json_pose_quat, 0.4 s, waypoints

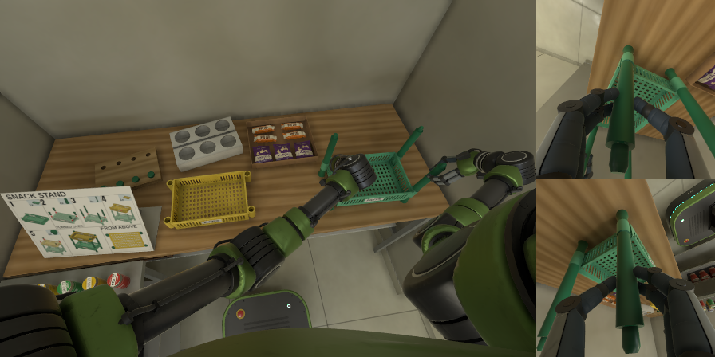R 472 -674 220, 23 42 -88, -87 50 1, 17, tips 0 -17 144, 12 18 146, -12 15 146. L 484 -337 223, 8 -30 -95, 95 31 -2, 17, tips 0 17 144, 12 -17 145, -12 -17 145. Base. Camera 100 -15 975, 50 -7 -86, -14 -99 0
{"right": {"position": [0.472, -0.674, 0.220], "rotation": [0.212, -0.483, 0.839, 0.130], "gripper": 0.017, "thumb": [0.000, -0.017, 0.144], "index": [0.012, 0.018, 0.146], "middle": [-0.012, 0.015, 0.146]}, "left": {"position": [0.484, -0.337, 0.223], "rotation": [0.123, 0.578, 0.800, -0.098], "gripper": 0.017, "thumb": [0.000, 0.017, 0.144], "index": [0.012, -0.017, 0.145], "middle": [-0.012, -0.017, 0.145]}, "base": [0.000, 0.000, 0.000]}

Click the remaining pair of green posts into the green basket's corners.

{"right": {"position": [0.472, -0.674, 0.217], "gripper": 0.002, "thumb": [0.000, 0.018, 0.125], "index": [0.012, -0.019, 0.124], "middle": [-0.012, -0.018, 0.126]}, "left": {"position": [0.483, -0.337, 0.219], "rotation": [0.122, 0.578, 0.800, -0.099], "gripper": 0.002, "thumb": [0.000, -0.020, 0.122], "index": [0.012, 0.015, 0.128], "middle": [-0.012, 0.018, 0.124]}}
